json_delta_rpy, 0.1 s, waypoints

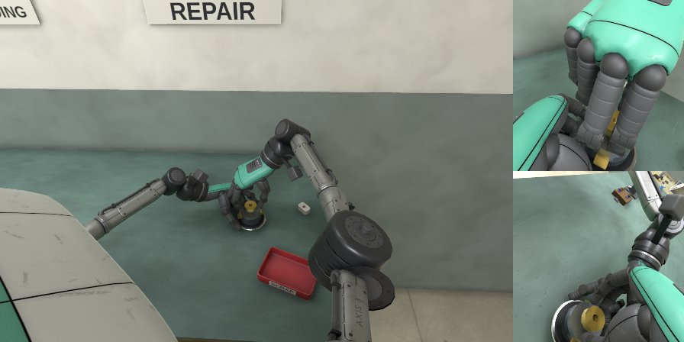R 612 -93 67, 1 0 -100, -24 97 0, 34, tips 15 22 124, 24 72 125, 6 71 125, -9 40 62, -21 39 56. L 616 -82 14, -37 -60 -71, -85 52 0, 47, tips 14 -6 124, 14 -91 125, 6 -45 63, -10 -43 56, -22 -42 51. Base. Camera 41 -168 687, 75 8 -66, 8 -100 -2

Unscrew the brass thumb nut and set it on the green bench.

{"right": {"position": {"x": 2.0, "y": 0.2, "z": 0.0}, "rotation": {"roll": -0.1, "pitch": 0.0, "yaw": -16.9}, "thumb": {"thumb_x": 0.0, "thumb_y": -0.4, "thumb_z": 0.0}, "index": {"index_x": 0.0, "index_y": -0.7, "index_z": 0.0}, "middle": {"middle_x": 0.0, "middle_y": 1.1, "middle_z": 0.0}, "ring": {"ring_x": 0.0, "ring_y": 0.0, "ring_z": 2.5}, "little": {"little_x": -0.1, "little_y": 0.0, "little_z": 2.5}}, "left": {"position": {"x": 0.5, "y": -1.0, "z": 0.0}, "rotation": {"roll": 0.2, "pitch": 0.1, "yaw": 0.9}, "grip": 0.33, "thumb": {"thumb_x": 1.7, "thumb_y": -27.5, "thumb_z": -2.9}, "index": {"index_x": 2.5, "index_y": 26.4, "index_z": -1.6}, "middle": {"middle_x": 0.0, "middle_y": 0.5, "middle_z": 0.6}, "ring": {"ring_x": -0.4, "ring_y": 0.5, "ring_z": -0.2}, "little": {"little_x": 0.4, "little_y": 0.0, "little_z": -0.1}}, "base": {"forward": 0.9, "left": -0.5, "turn_left": 0.0}}
